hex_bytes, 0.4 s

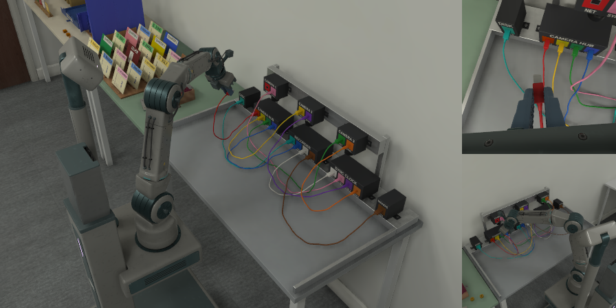R -32 1046 1748, 30 88 38, 80 -1 -60, 13. Base. Camera 1279, -1 62 79, 100 2 0

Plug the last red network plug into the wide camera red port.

A84A7195466D7E3AE5FFF800800800
